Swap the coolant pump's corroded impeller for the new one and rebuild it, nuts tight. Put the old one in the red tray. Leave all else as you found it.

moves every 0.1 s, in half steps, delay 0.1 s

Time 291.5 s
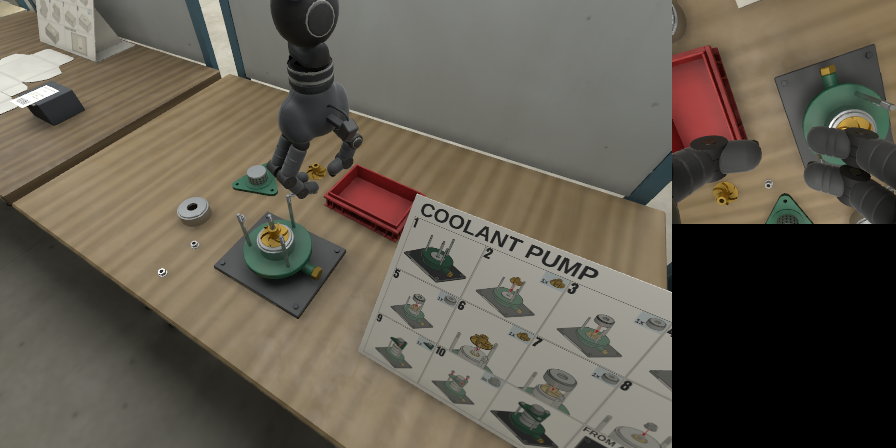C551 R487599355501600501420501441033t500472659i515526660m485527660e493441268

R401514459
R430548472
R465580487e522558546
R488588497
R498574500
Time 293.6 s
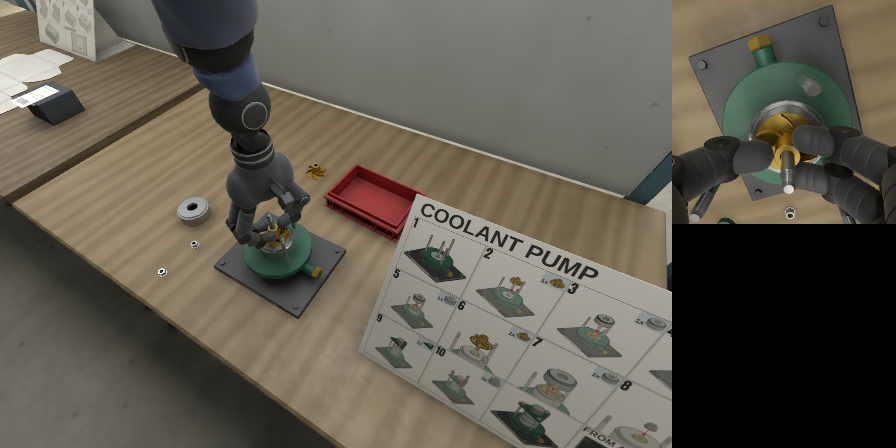C551 R470622348500600500420500441010t500481659i515515661m485514660e497454279

Rt500500499i500499499m500500499
Rt500501498i500496498m500499498
hold
Rt500502499
R498488500m500498500
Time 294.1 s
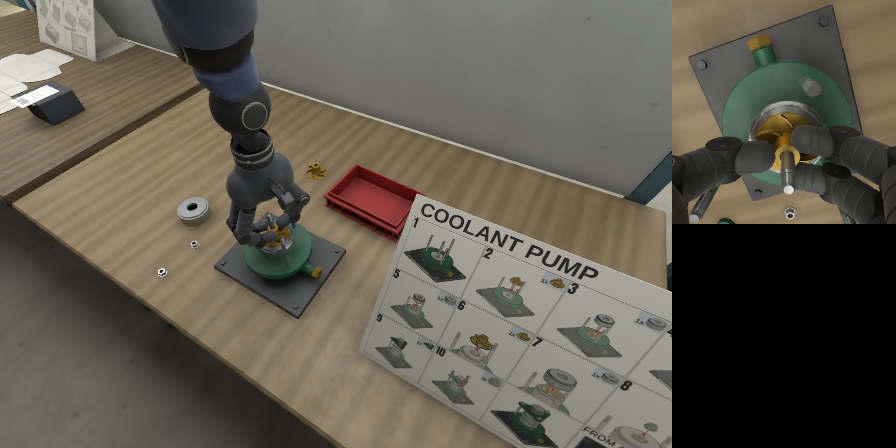C551 R470623348500600500420500441009t500482658i515515660m485513659e497454279

R498472500
R498452500t500502499
R498434498i500496498m500498499
R500426498t500503499i500495498
R500428498e495472469
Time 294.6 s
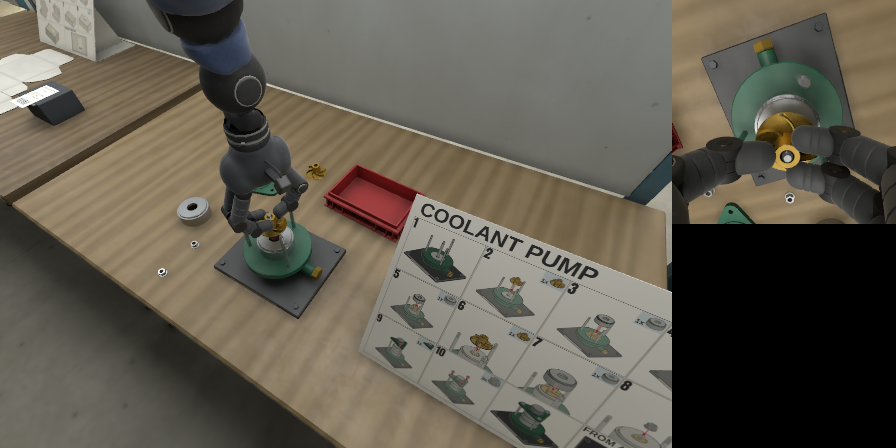C551 R470611348501600500420501441009t500482658i515514660m485512660e495447273

R498446500m500497498
R498472498
Rm500497499
hold
hold
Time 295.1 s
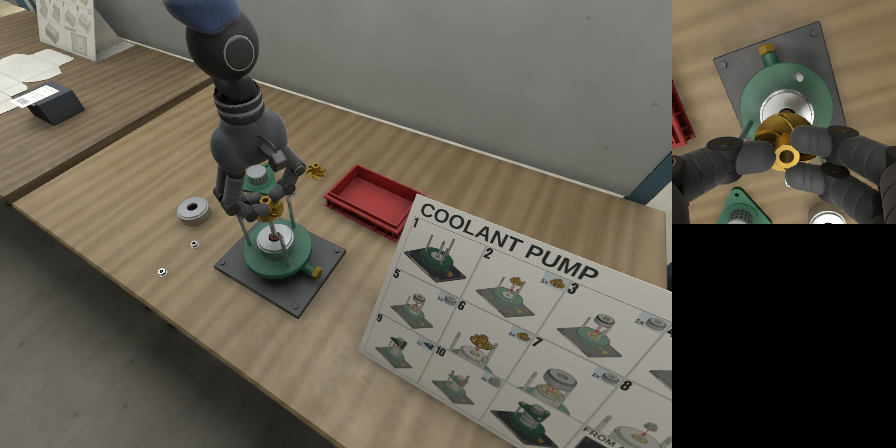C551 R470604348500600500420500441008t500482659i515514660m485512660e494444269

R482478500500500502500
R461460505
R429466508
R400486513
R386498518
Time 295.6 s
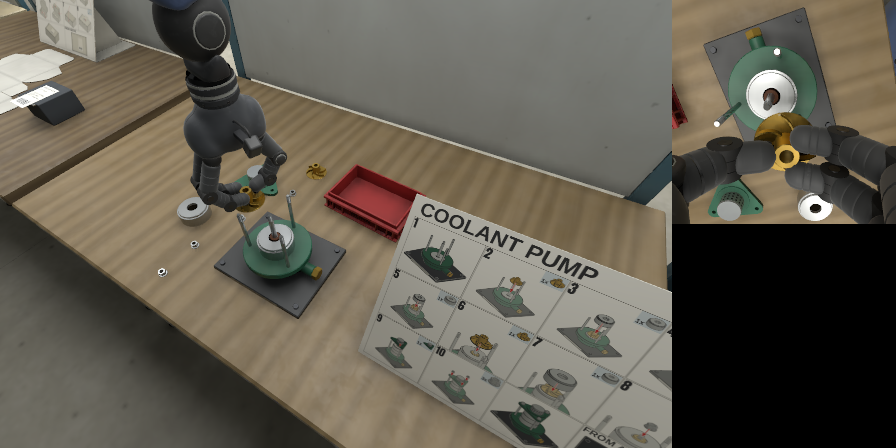C551 R456599350500600500420500441008t500482659i515514660m485512660e493443272

R384502520
R386508516
R388518514
R390532514
R394546513
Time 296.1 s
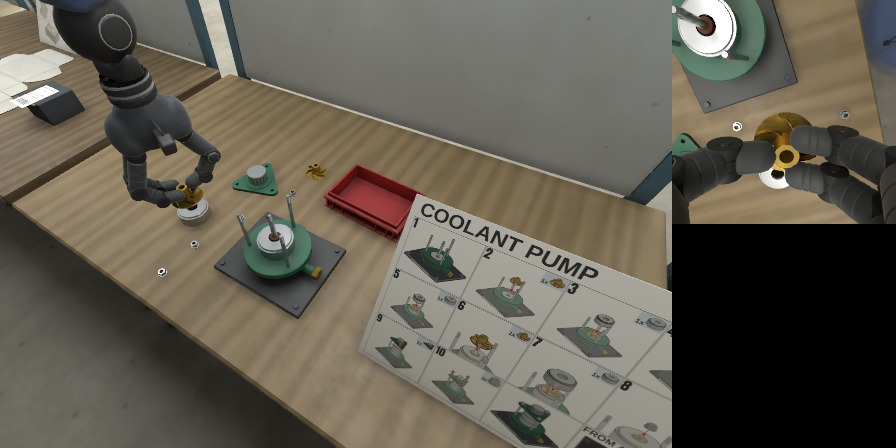C551 R430602354500600500420500441008t500482659i515514660m485512660e492451287

R400554513
R402558513
R405560511
R409564510
R423576507
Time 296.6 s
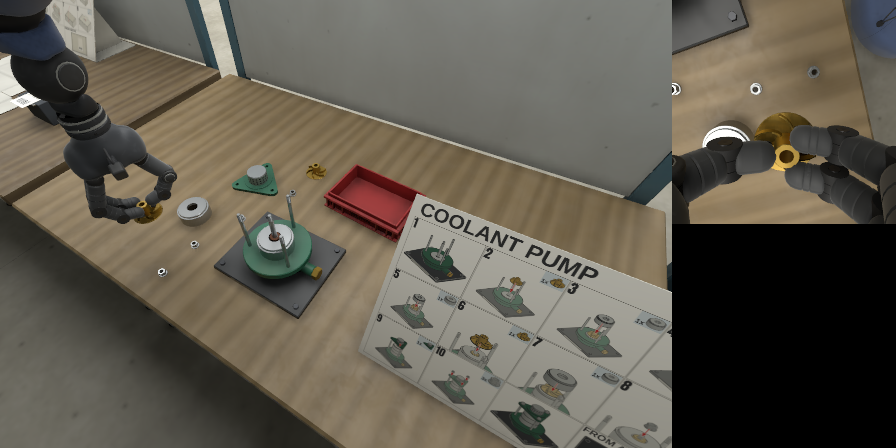C551 R405617359500600500420500440008t500482659i515514660m485512660e488475312

R441586505
R466582503
R484570499
R496554498
R500538496
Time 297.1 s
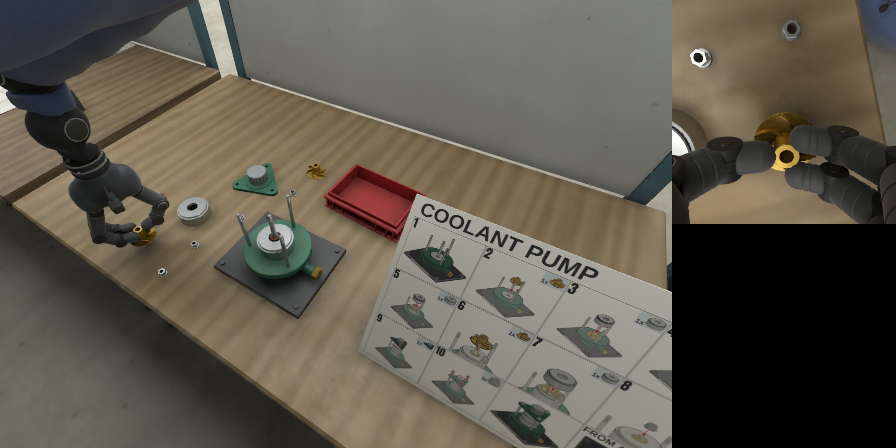C551 R394640360500600500420500440008t500482659i515514660m485512660e484504327

R500520496
R500504498
R500496498500500500500
hold
hold
R500500498
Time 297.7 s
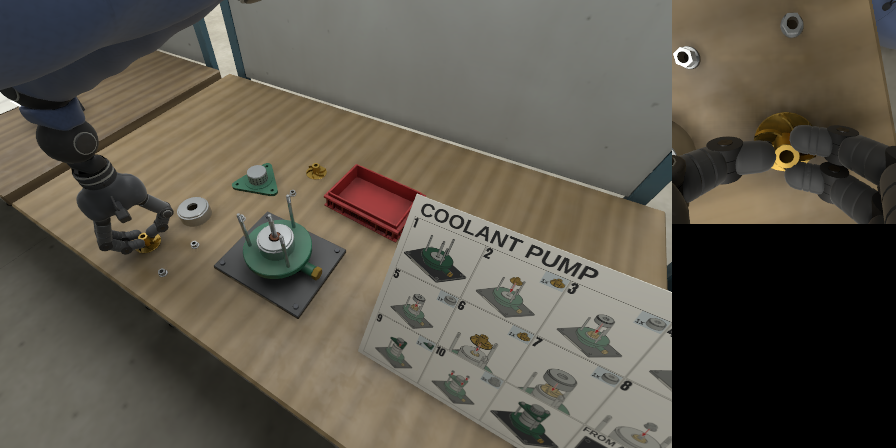C551 R394643360500600500420500440008t500482659i515514660m485512660e483506327

R500506498
R498510498
R498508498
R500496498
hold
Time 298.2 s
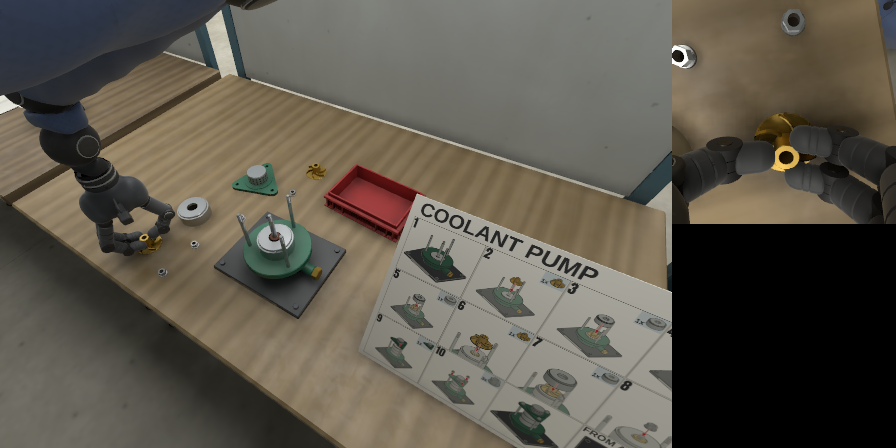C551 R394644360500600500420500440008t500482658i515513660m485511660e483507328

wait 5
Rt500501499i500498499m500499499
Rt500499500i500501500m500501500
Rt500498500i500502500m500502500
Rt500497500i500503500m500503500
Rt500496500i500504500m500504500
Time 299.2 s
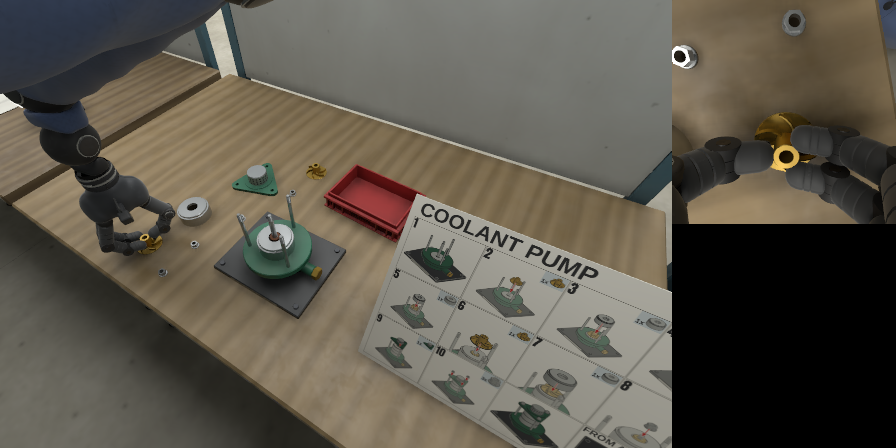C551 R394644360500600500420500440011t500481659i515515660m485513660e483506328

Rt500492500i500509500m500512500
Rt500485500i500516500m500518500
Rt500484506i500522510m500523510
Rt500480516i500523517m500523517
Rt500481516i500517513m500517513
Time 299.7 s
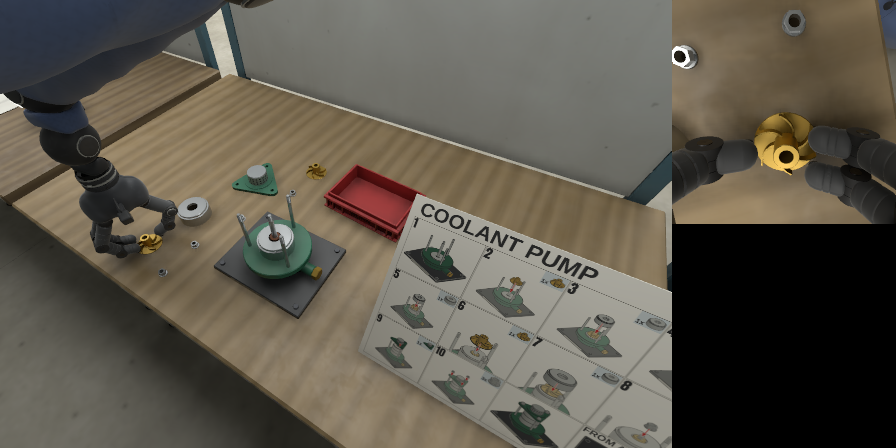C551 R394644360500600500420500440051t500463663i515536667m485536667e483506328

Rm500508506
Rt500490505i500510504m500508504
Rt500490501
R500508498i500504501m500503501
Rt500490500i500501501m500500501
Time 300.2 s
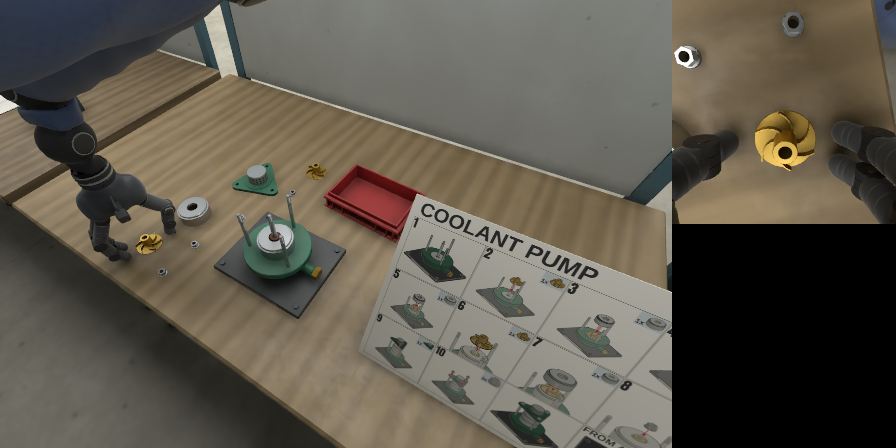C551 R394643360500600500420500440080t500447677i515549677m485550678e483506328

Rt500497501i500499501m500499501
Rt500497501i500500501
Rt500498500i500501500m500501500
R500498498m500501500
R500480498
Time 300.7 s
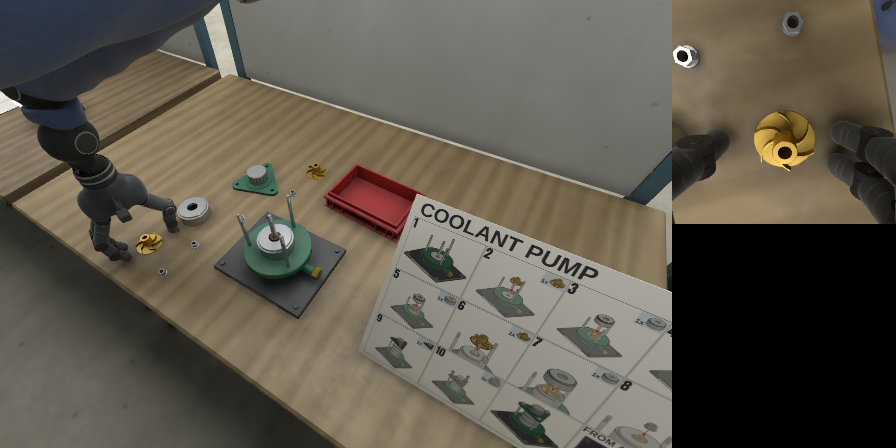C551 R394643360499600499420499440085t500442677i515549678m485549678e483506327

R500456496
R501434494t500505500i500503500m500503500
R507426495
R519422494m500502500
R533428493
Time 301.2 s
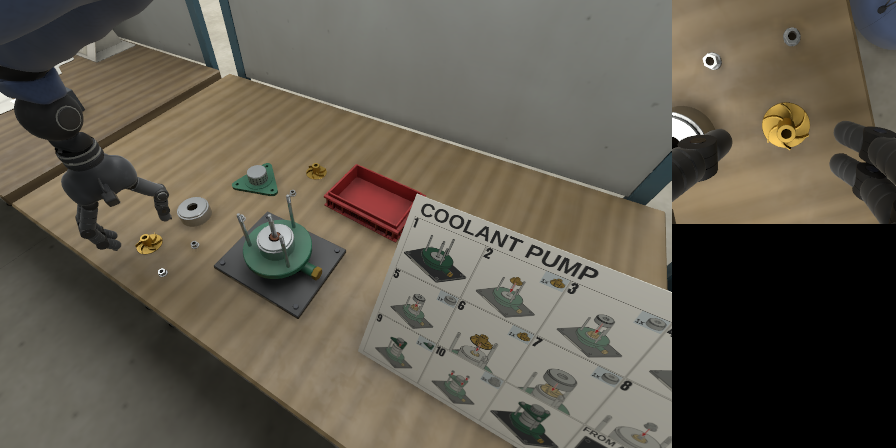C551 R395630360500600500420500440085t500445677i515552678m485552678e485498325

R545434490
R555442489
R561448489
R565452488
R566454486
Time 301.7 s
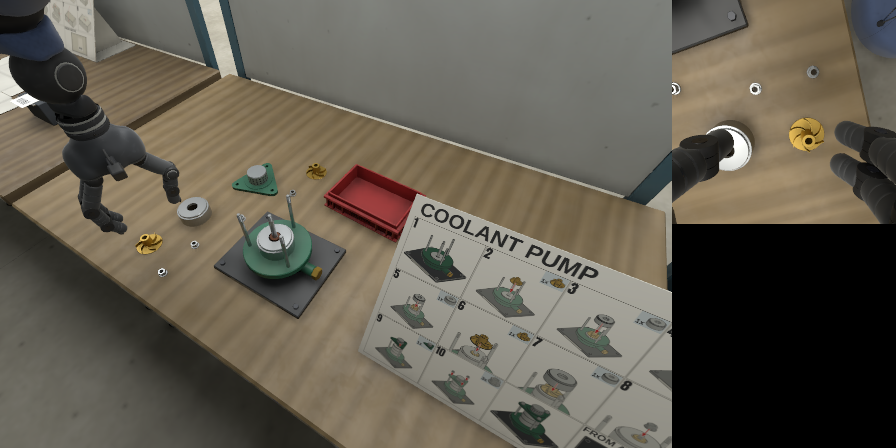C551 R408615358500600500420500440084t500445677i515552678m485552678e488474312

R568454486
R568454486
R570456486
R568460486
R572468486
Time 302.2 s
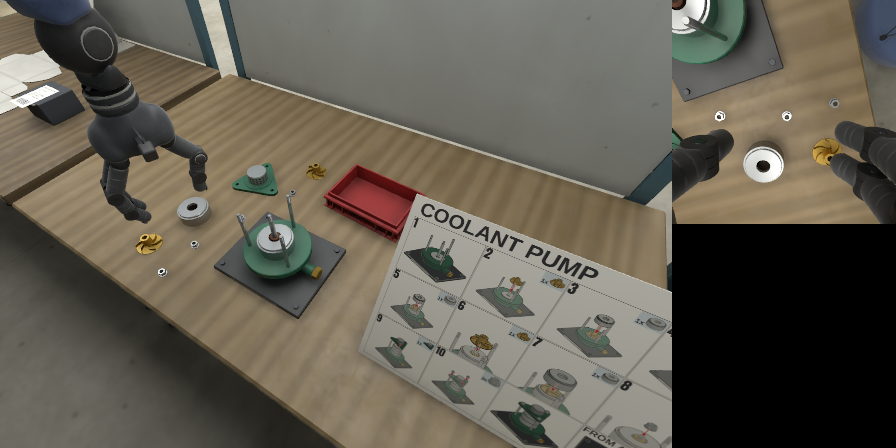C551 R426604355500600500420500440084t500445677i515552678m485552678e490454295

R575474487
R578482485e509476447
R578490485
R578494483
R580496485
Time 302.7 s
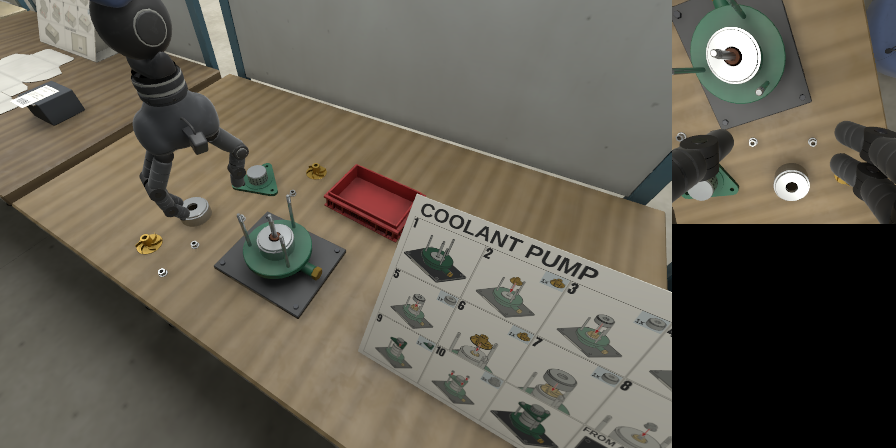C551 R446599351499600499420499440084t500445677i515552678m485552678e491445279

R580496485
R578498485
R570510486
R557530489
R537560493
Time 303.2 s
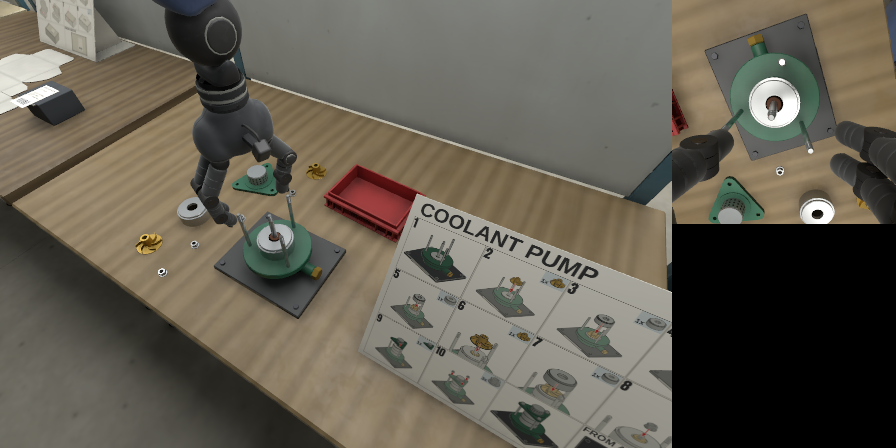C551 R467602348499600499420499441084t500445677i515552678m485552678e492441270

R514588497
R500596498
R496582498
R496562498502500498500
R498546496
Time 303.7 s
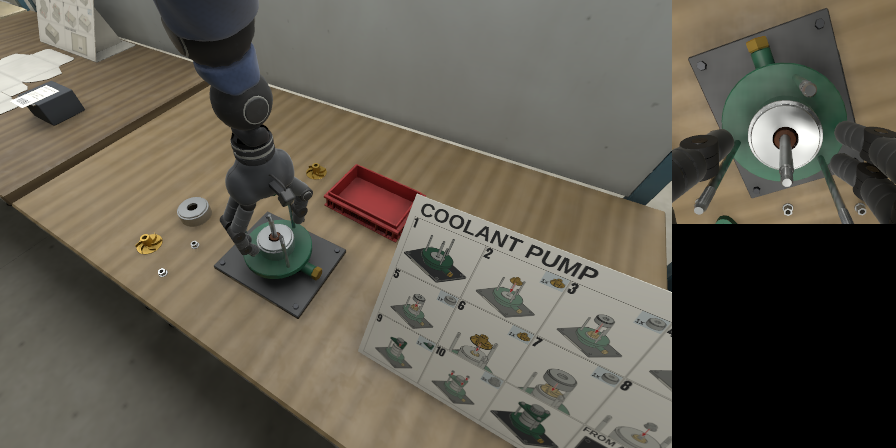C551 R469622348499600499420499441084t500445677i515552678m485552678e495452279

R498528498
hold
hold
hold
hold
Rt500505500i500495500m500495500
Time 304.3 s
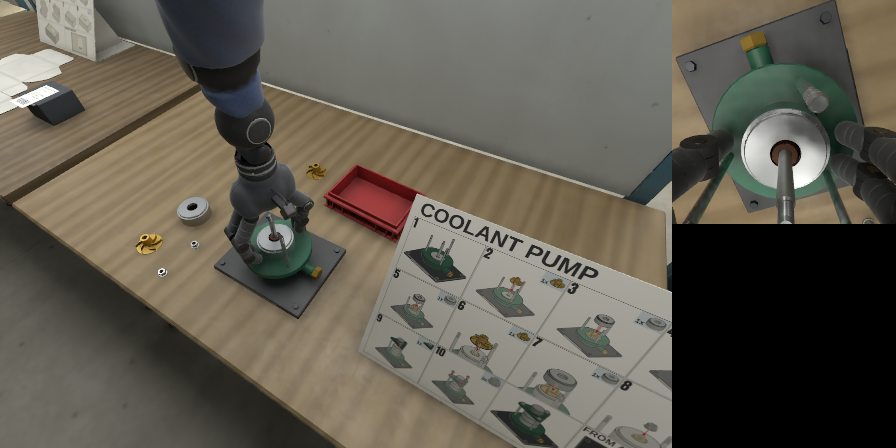C551 R470628348500600500420500441084t500445677i515552678m485552678e496456283

hold
Rt500505500i500495500m500495500
Rt500505497i500495496m500495496
Rt500505496i500493493m500495495
Rt500505493i500495492m500495492
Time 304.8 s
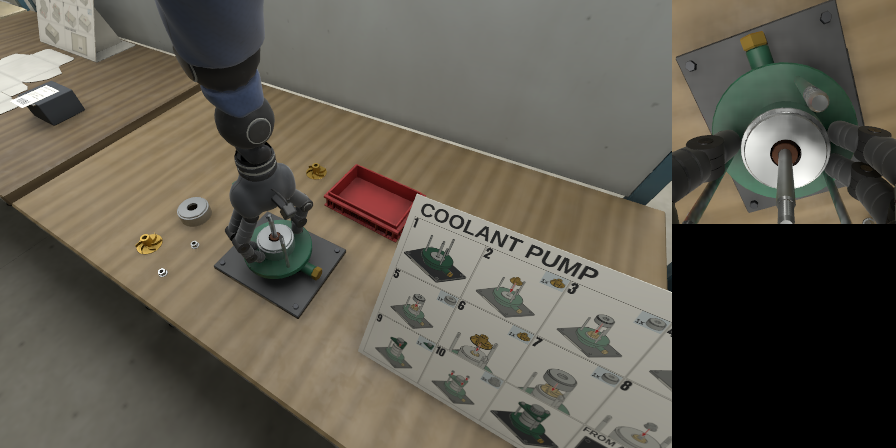C551 R469628348500600500420500441070t500453675i515545675m485545676e496456283

Rt500504496i500500501m500499500
Rt500508501i500496503m500496502
Rt500515501i500490501m500490501
Rt500519499i500484498m500485498
R498496498i500485497
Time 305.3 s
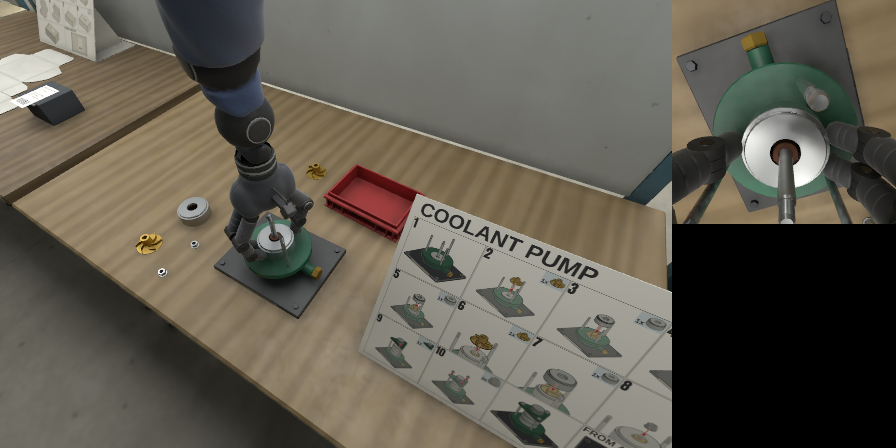C551 R470627348500600500420500441065t500456673i515543674m485543674e496456282

R498484498t500518496i500485496m500485497e504504496
R498468498t500518495
R498448498
R498430498
R498416498
